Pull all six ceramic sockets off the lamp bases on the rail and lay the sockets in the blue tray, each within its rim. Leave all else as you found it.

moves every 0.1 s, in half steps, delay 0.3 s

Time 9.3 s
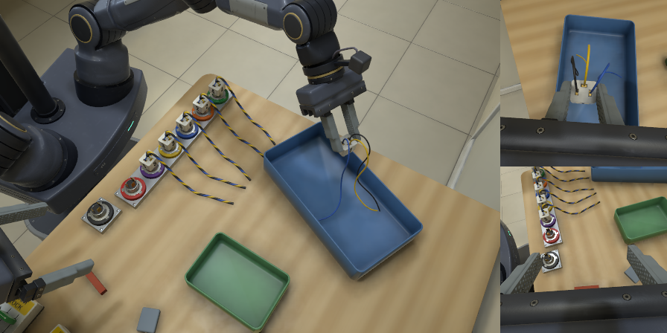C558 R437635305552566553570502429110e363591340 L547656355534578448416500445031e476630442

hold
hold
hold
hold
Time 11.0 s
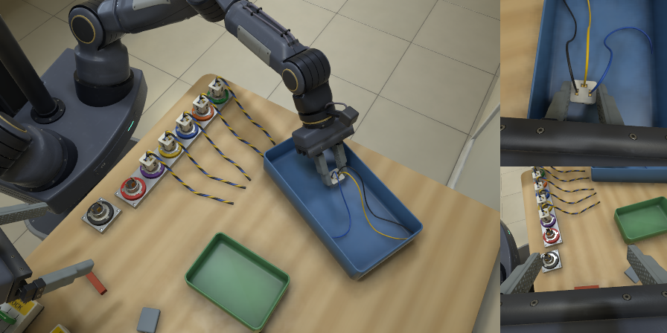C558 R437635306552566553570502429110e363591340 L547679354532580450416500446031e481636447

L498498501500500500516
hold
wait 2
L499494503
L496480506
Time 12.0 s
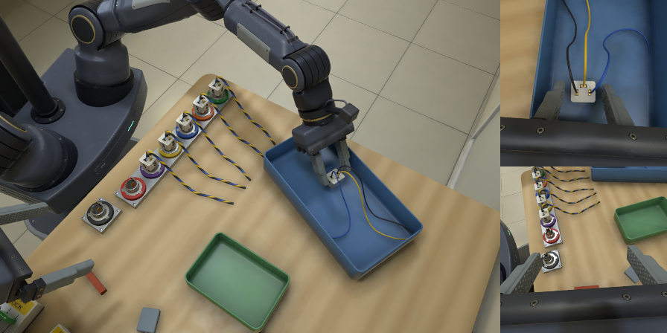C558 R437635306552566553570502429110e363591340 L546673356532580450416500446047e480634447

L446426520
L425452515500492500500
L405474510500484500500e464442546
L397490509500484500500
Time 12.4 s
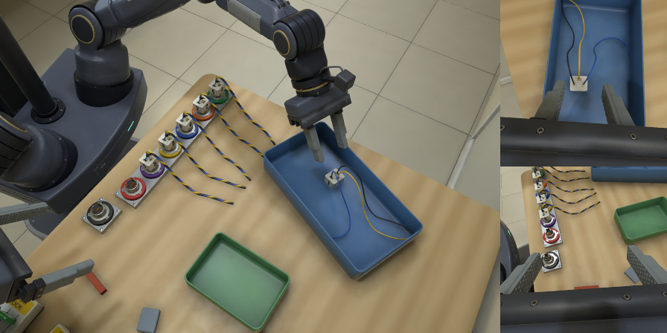C558 R436635306552566553570502429110e363591340 L539658359533580450416500446047e475624452

L396496507498486501500
L393498506498486501500
L393498506501486502500
L393496506501488502500
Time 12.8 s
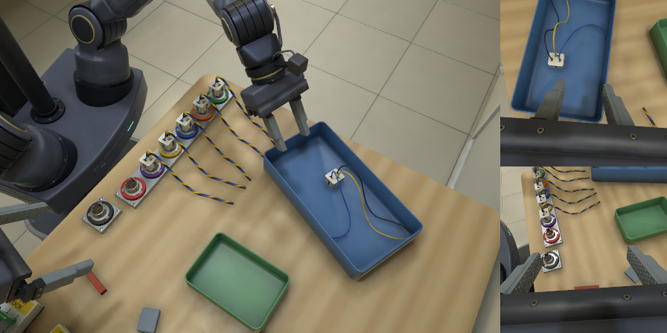C558 R437635306552566554570502429110e363591340 L517655361539580453423500436047e466611461

L396496507500488500500e457466505
L393496506500486500500
L395498505501486502500
L393498506501486502500
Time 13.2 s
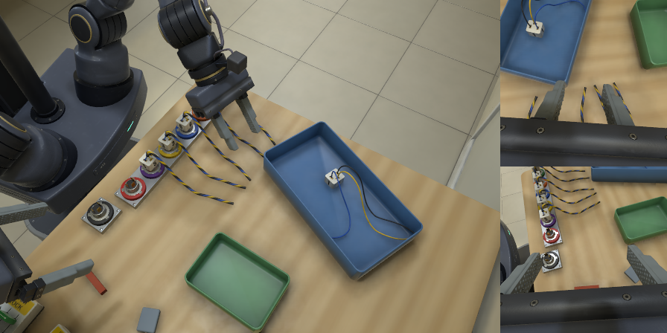C558 R437635306552566553570502429110e363591340 L494654362543580457430500429047e455601464

L396498507500486500500
L393498506500486500500
L398500506501488502500e475488479
L412512505501488502500e484494474
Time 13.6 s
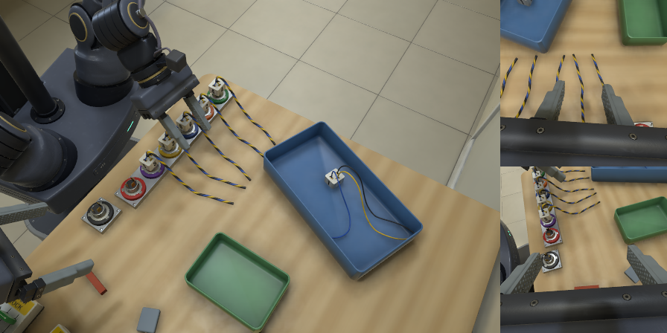C558 R437635306552566553570502429110e363591340 L471654363547580462438500422047e445595462

L430528502500490500500
L459548498500494500500
L486562497
L500560496
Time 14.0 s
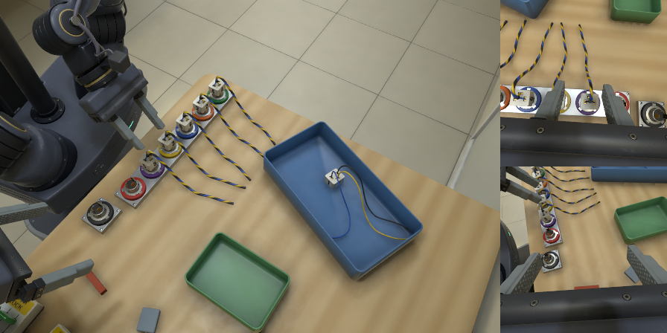C558 R436635305552566553570502429110e363591340 L451658363551580467446500416047e440593457

L505550496
L506538498
L504528499
L503514501
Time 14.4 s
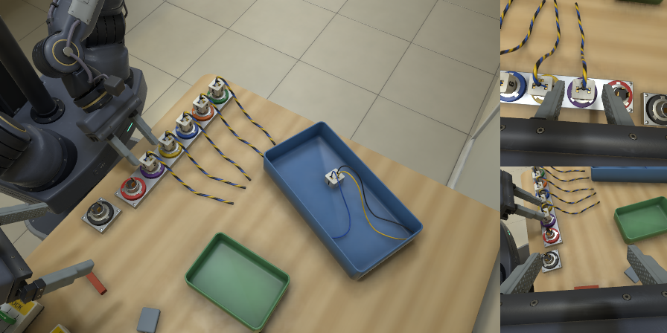C558 R437635305552566553570502429110e363591340 L451670362551580468446500416047e442595451

hold
hold
hold
L500500500500500500460
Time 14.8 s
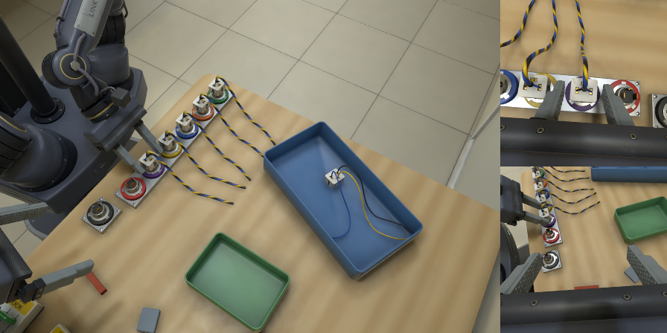C558 R436635306552566553570502429110e363591340 L452674362551580468446500416047e443595449

L500500500500500500460
L499498503500500500460
hold
L499498503500500500460
L499498503500500500468
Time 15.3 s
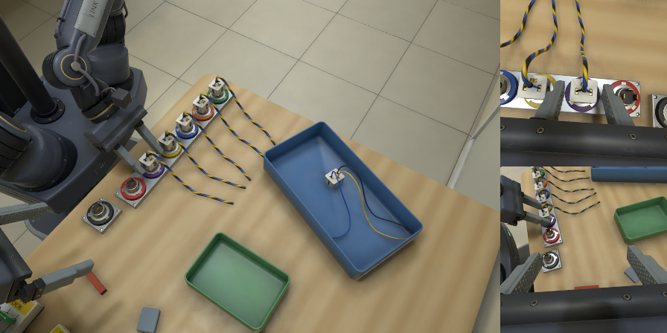C558 R436635305552566553570502429110e363591340 L452674361551580468446500416035e443596449

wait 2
L499494503
L499486503
L501476502
L499466503
L501454502
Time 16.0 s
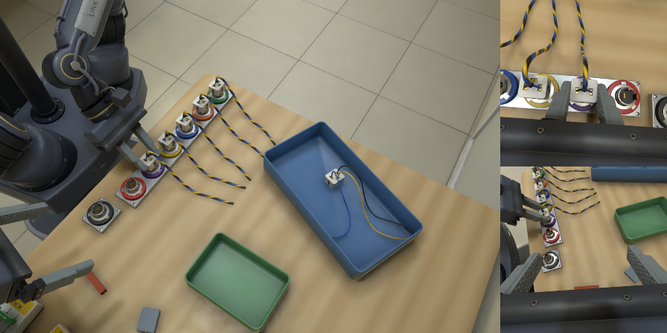C558 R437635305552566553570502429110e363591340 L452674361550580468446500416031e443596449

L505442502496502495500
L511422502495504493500
L520412503496506495500e495492538
L525408504499508498500e499498539
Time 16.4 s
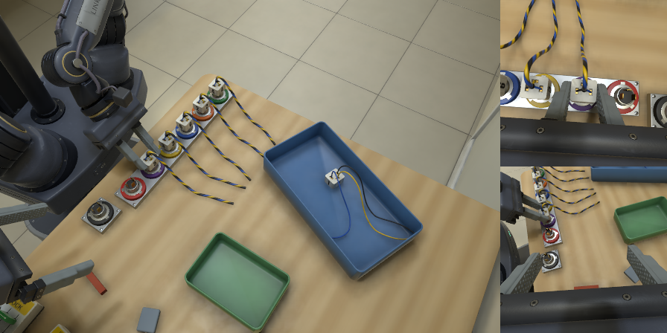C558 R436635305552566553570502429110e363591340 L452668361549581468445500416031e442595452

L529400504499510498500e496498536
L533400503497510499500e496498529
L542402504497510499500e500498523
L558412506499512496500e507502519
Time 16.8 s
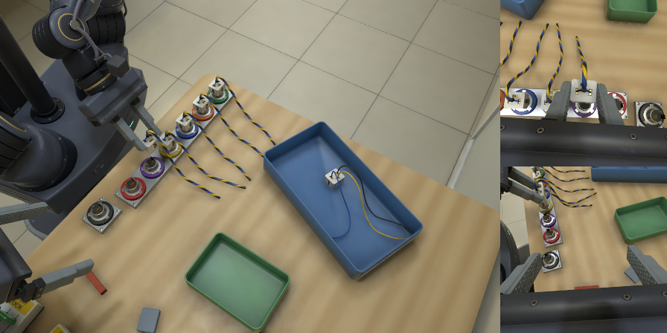C558 R437635306552566553570502429110e363591340 L457651362549579464441500419031e441593460

L575430506499514496500
L589454505497514497500
L596474507497514497500
L602488509497512497500
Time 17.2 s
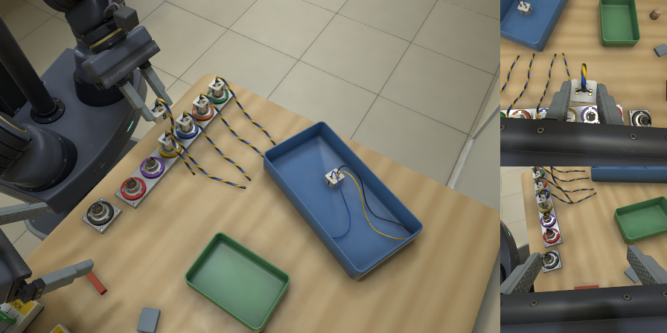C558 R436635305552566553570502429110e363591340 L470629362546578458433500426031e442594465

L603496509497512497500
L603500507497512499500
L603500507497512499500e550534492
L603500509499512496500e553538487
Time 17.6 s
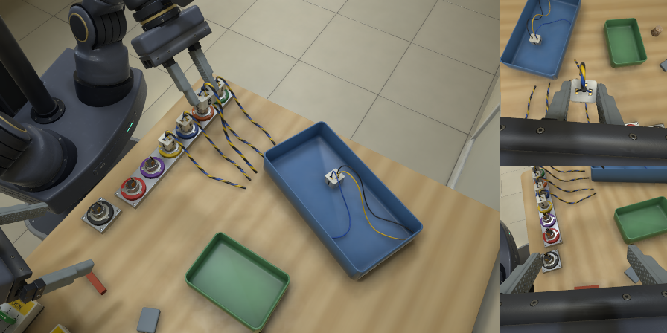C558 R437635306552566553570502429110e363591340 L493626363543577452426500433031e449598466

L603502507497512497500
L602510498497512497500
L598520487497510497500
L586536472497506497500
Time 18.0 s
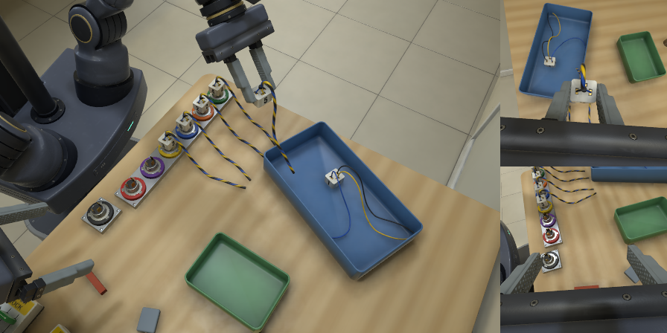C558 R437635306552566553570502429110e363591340 L513626364539576448420500440031e461606463

L567554456499502496500
L549570448
L526580450500500500500
L509584462503500503500
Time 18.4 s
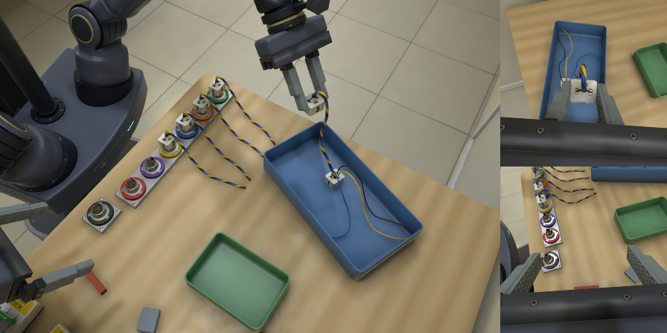C558 R437635306552566553570502429110e363591340 L533633360536574444417499445031e470617451

L494590472508500505500e517536477
L486576484510500505500
L486560492508500505500
L490532497
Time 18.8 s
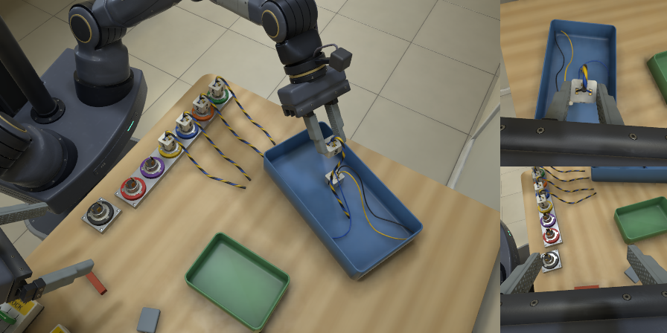C558 R437635305552566553570502429110e363591340 L538653349535577446416500445031e474625444

L494514500
hold
hold
L496512501
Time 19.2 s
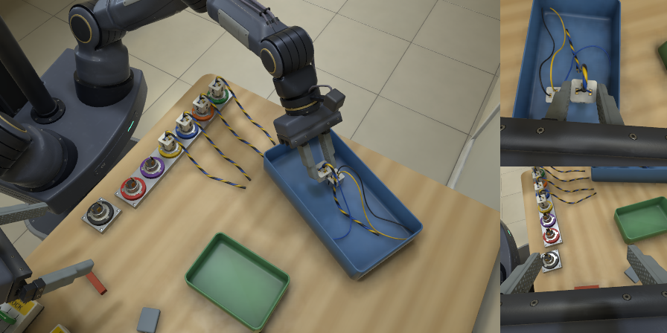C558 R436635306552566553570502429110e363591340 L536663348533580449416500445031e475627443

L495530498503500501500
L492546496503502501500
L492554496
L496550500
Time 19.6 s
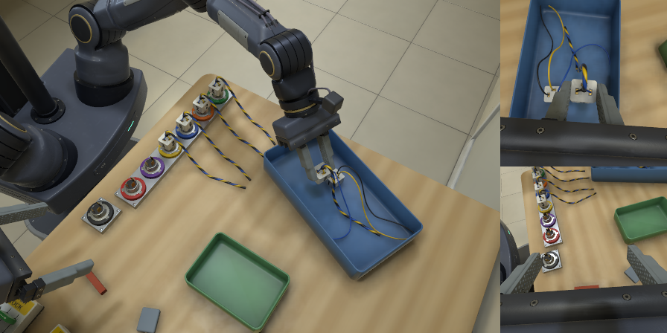C558 R436635306552566553570502429110e363591340 L536666348533580450416500445031e475628443

L496540501
L497526503
L499516503
L499508503
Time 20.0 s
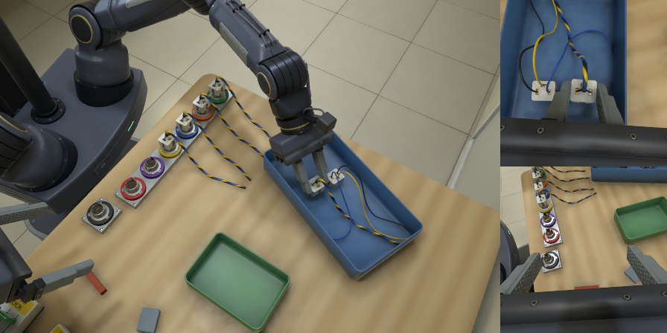C558 R437635306552566553570502429110e363591340 L535676347532581450416500446031e477630444

hold
hold
L498498501
hold
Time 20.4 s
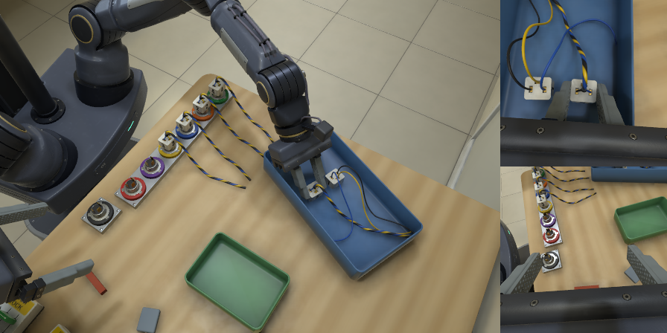C558 R437635306552566553570502429110e363591340 L535679347532581450416500446031e477631444

hold
hold
L498498501
hold
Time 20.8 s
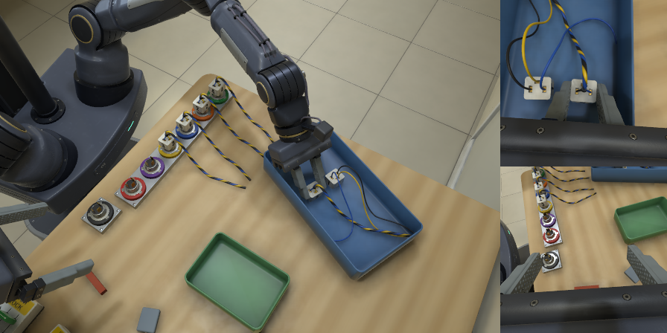C558 R437635306552566553570502429110e363591340 L535679347532581450416500446031e477631444

hold
hold
L501498502500500500516
hold
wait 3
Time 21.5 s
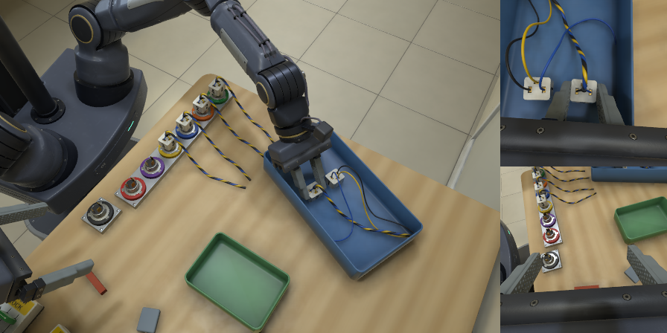C558 R437635306552566553570502429110e363591340 L535679347532581450416500446032e477631444

hold
L496488506
L493468509
L490442514e493482511
L486420520e488474515
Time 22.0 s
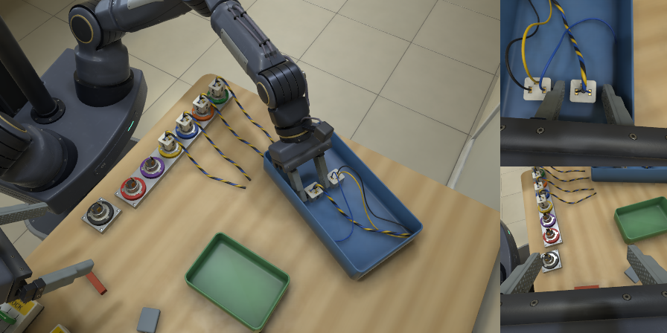C558 R437635305552566553570502429110e363591340 L534678347532581450416500446047e477630444

L472412528500498500500e481460524
L450420531
L432442534501492502500
L413468535501484502500
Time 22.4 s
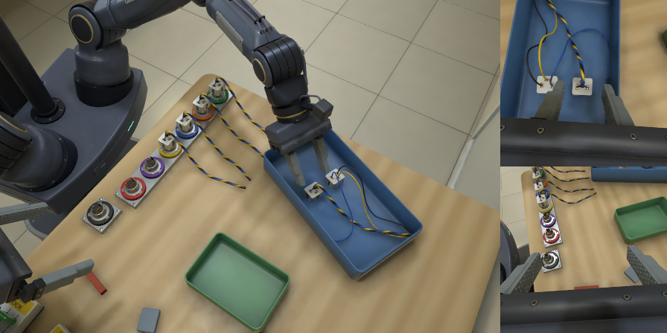C558 R437635306552566553570502429110e363591340 L531663351533580450416500445047e474623448

L399486533503482501500
L394494535503482503500
L394496537501482504500e447452535
L392496536501482504500e447458530
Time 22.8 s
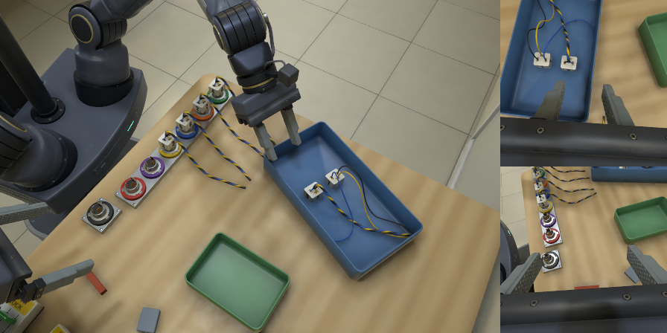C558 R436635306552566554570502429110e363591340 L513655358537581454422500438047e464610458

L394496535503484503500e447460524
L395496535503484501500e446464520
L395496535503482501500e449470517
L393496533501482504500
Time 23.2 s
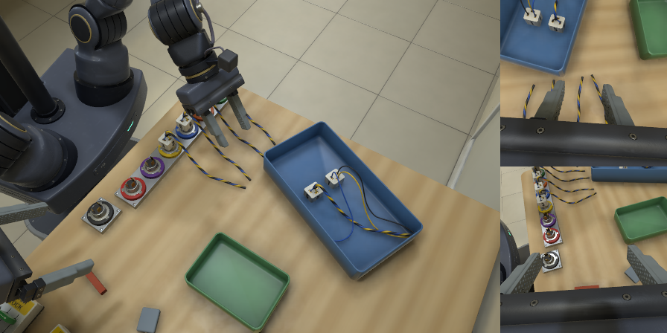C558 R437635306552566554570502429110e363591340 L490654365541582461431500428047e452599465

L400502531501484504500
L409512530503484503500
L433530521503488503500
L463554509501494502500
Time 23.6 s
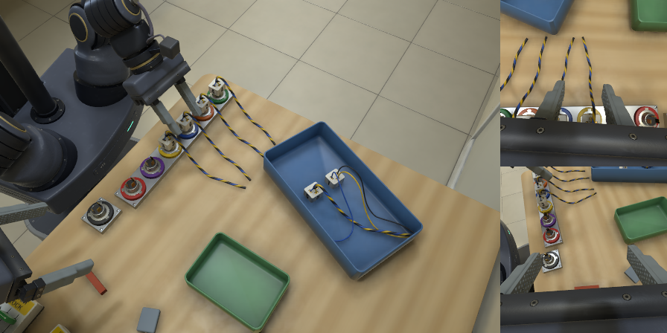C558 R436635306552566553570502429110e363591340 L465655373545583468442500418047e441593469

L492564501
L501560497
L505548496
L505536496
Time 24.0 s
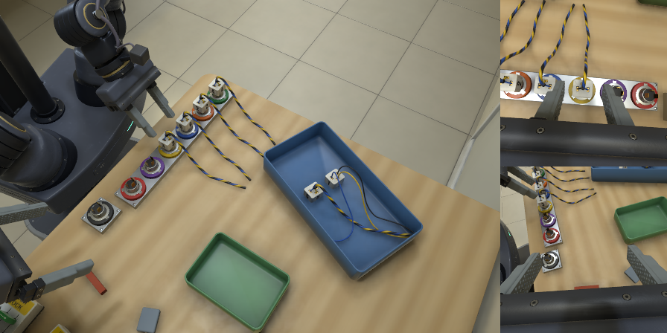C558 R437635305552566553570502429110e364591340 L458667375546584471446500416047e439592466

L504522499
hold
L501500502
hold
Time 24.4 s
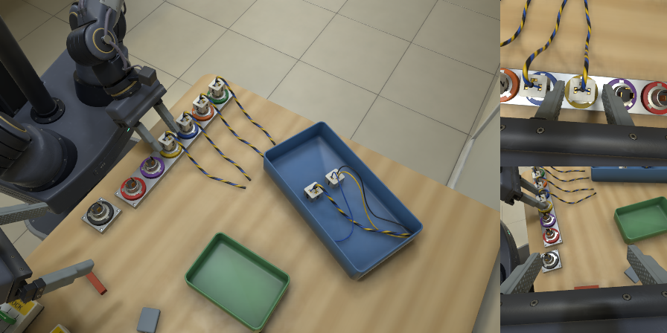C558 R437635305552566553570502429110e363591340 L459674374546584471446500416047e442594463

hold
L499498503500500500460
L499498503500500500460
L499498503500500500460
L499498503500500500460
L497498499500500500468
hold
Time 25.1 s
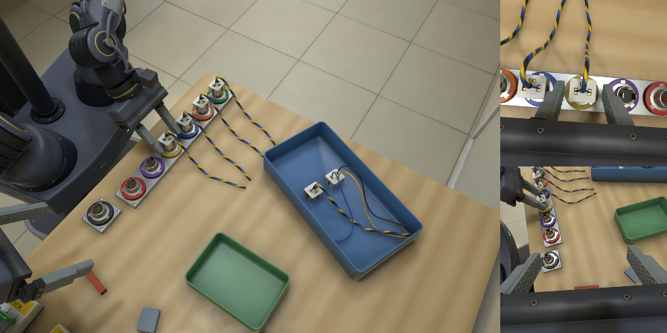C558 R436635306552566553570502429110e363591340 L459674374546584471446500416035e442594463

L497494499
L498484501
L498476501
L498466501
L500452500496502495500
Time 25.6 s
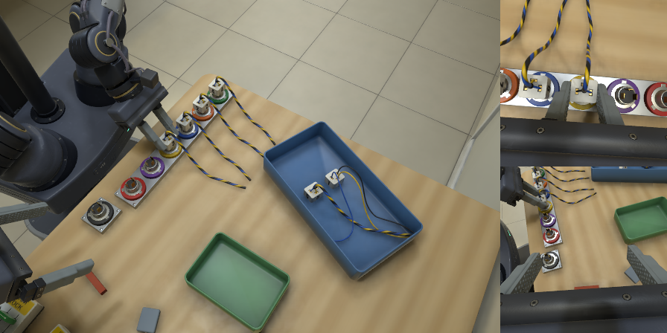C558 R437635305552566553570502429110e363591340 L460674374545585472446501416031e442594462

L502442499e491494522
L508424499494504496500
L516422503497508499500
L522408502499510498500
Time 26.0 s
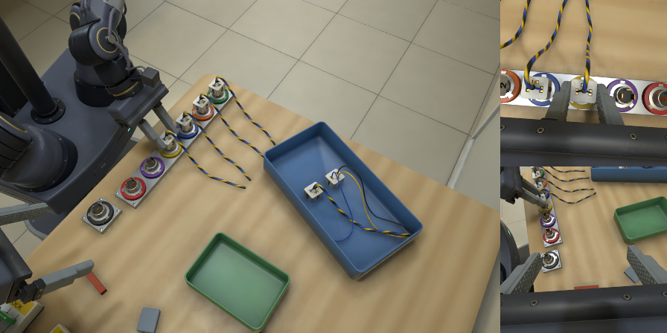C558 R436635305552566553570502429110e363591340 L460669374545585471445501416031e441593465

L524398502499510498500
L532400501499510498500
L545402500499510498500
L561416499497512499500
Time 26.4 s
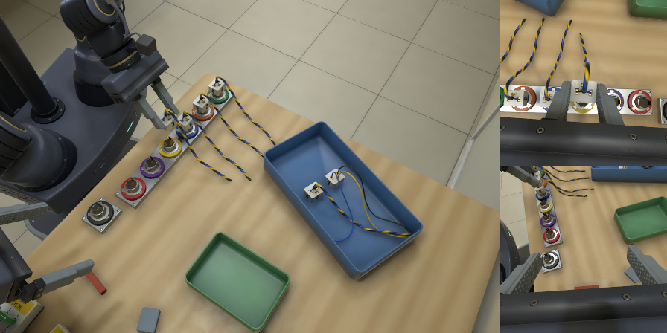C558 R437635306552566553570502429110e363591340 L464649373545583467440500420031e438592471

L578436497497516497500
L593456497497516497500e540518494
L601478497497516497500
L605494495497514497500
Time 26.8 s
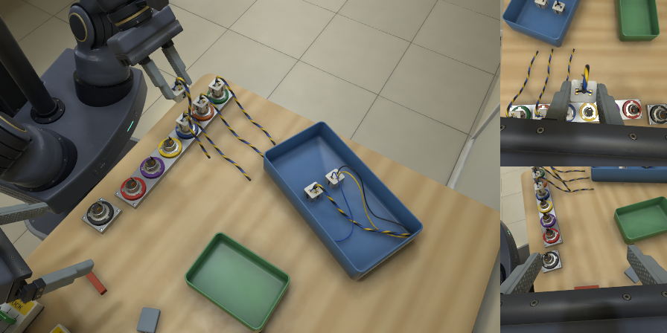C558 R437635306552566553570502429110e363591340 L478628373542582461432499427031e441593472

L607500496497514497500
L607502496497514497500
L604502493496516495500
L600508486498514494500
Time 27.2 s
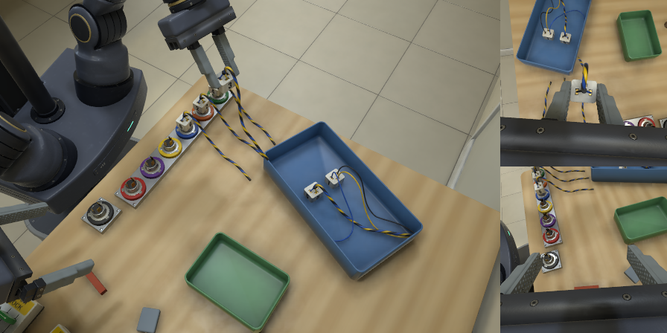C558 R437635306552566553570502429110e363591340 L501626371537581455424499435031e451599468

L597520479499512496500
L585536464497508497500
L571552450e545558436
L553566448
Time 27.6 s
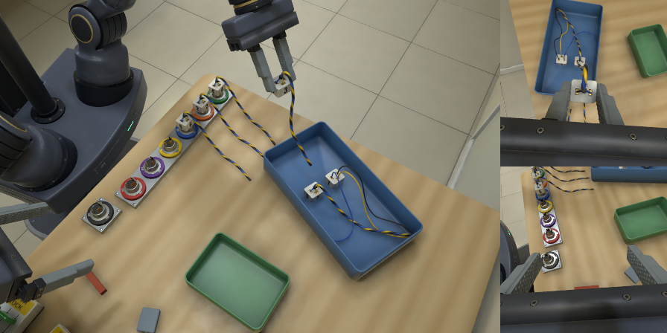C558 R437635306552566553570502429110e363591340 L521628369534580450418500443031e463608459

L542582457500500500500
L528584479504500500500
L518590502508500505500
L510578515509500507500
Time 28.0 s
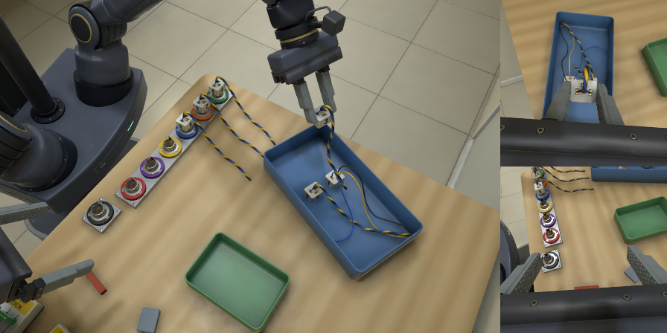C558 R437635305552566553570502429110e363591340 L537643357533579448416499445031e471620447

L506560517508500505500
L502534512
hold
L498500505
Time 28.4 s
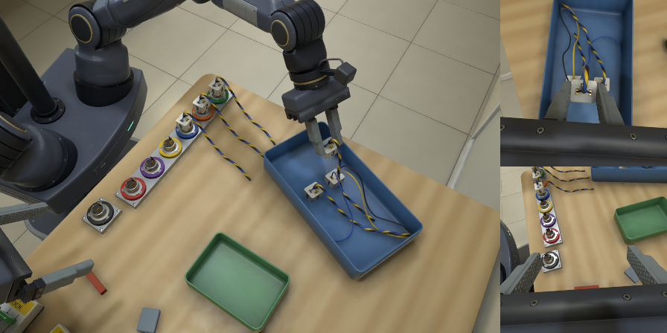C558 R437635306552566553570502429110e363591340 L540661359530583454416500445031e475625447

hold
hold
L500512506
L502530510501500502500
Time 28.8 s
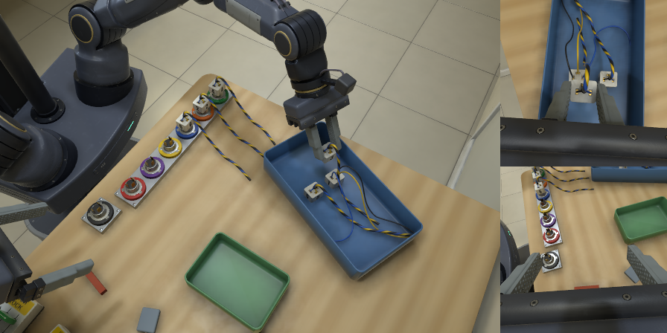C558 R436635306552566553570502429110e363591340 L540663359530584454416500445031e475625448

L503546514501502502500
L503554514
L502548510
L500538504502500499500e511518507
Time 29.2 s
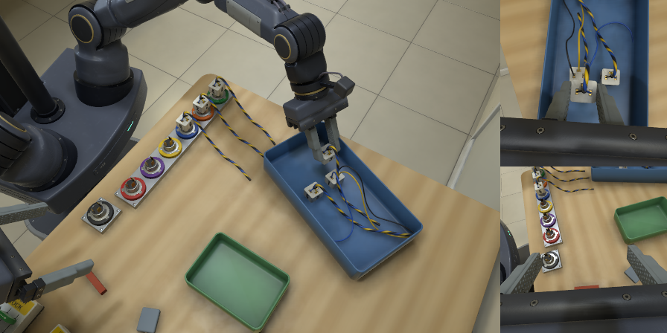C558 R437635306552566553570502429110e363591340 L541667361529584455416500445031e477627450

L498528501
L498518501
L499508503
hold
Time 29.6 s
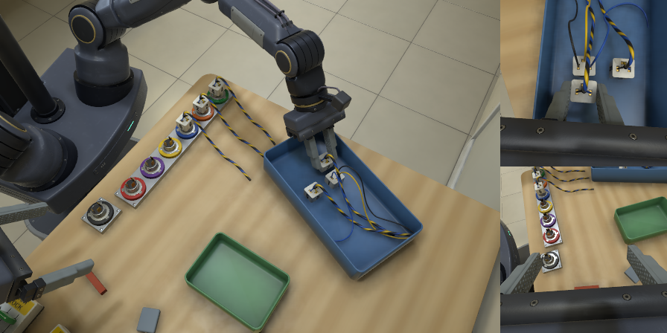C558 R437635306552566553570502429110e363591340 L541677362529585455416500446031e479630452

hold
hold
L498498501500500500516
hold
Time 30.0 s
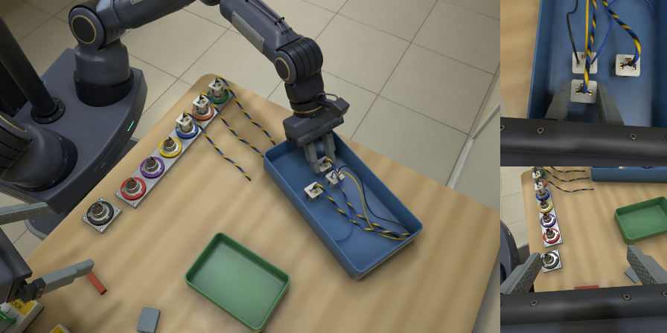C558 R437635306552566553570502429110e363591340 L541679362529585455416500446031e479630452

hold
hold
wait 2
L498486505
L495468508
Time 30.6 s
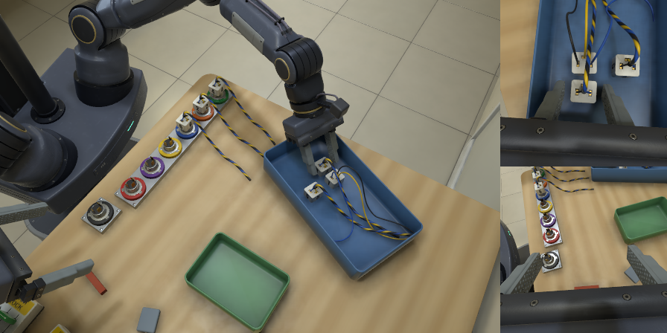C558 R437635306552566553570502429110e363591340 L541679362529585455416500446047e479630452

L490442514
L486420520
L473412525
L455424527498498501500
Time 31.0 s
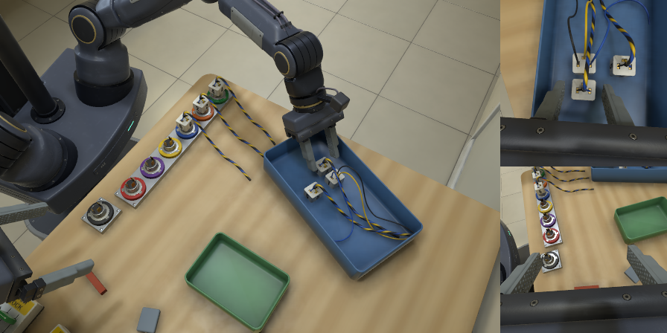C558 R437635306552566553570502429110e363591340 L540673363529585455416500446047e477627453

L432440530498492501500
L411466531500484500500
L399486533500480500500e445440553
L394494535500480500500e442446549
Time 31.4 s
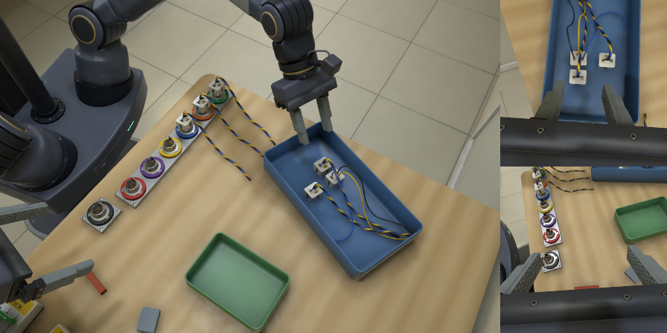C558 R436635306552566553570502429110e363591340 L528656370531584456418500442047e470616460

L395496533500482500500
L394496531500484500500
L394496531501484502500
L397498532501484502500
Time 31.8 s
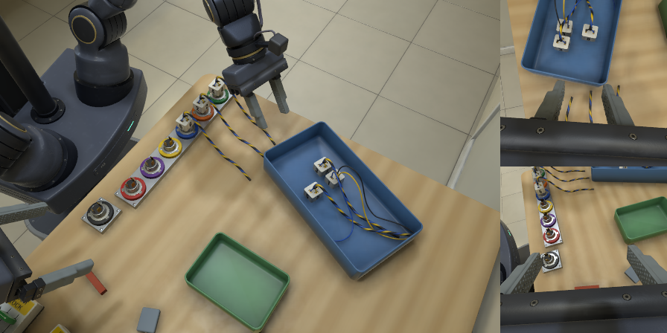C558 R437635306552566554570502429110e363591340 L508655376537584460427500432047e457603472

L396496530500484500500
L395496533500482500500
L400502531501482502500
L412514526501484502500
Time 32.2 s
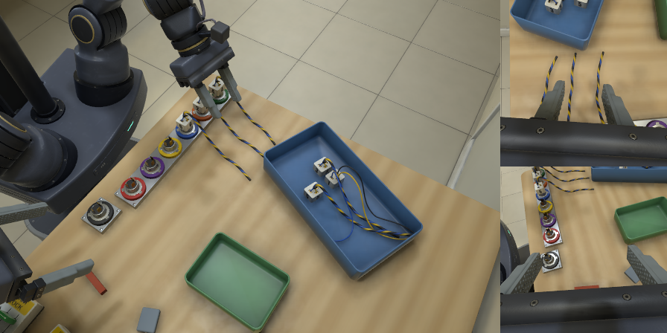C558 R437635306552566554570502429110e363591340 L486654382542584465436500423047e441594478

L436534517500488500500
L466554506
L489564500e526506484
L503558497
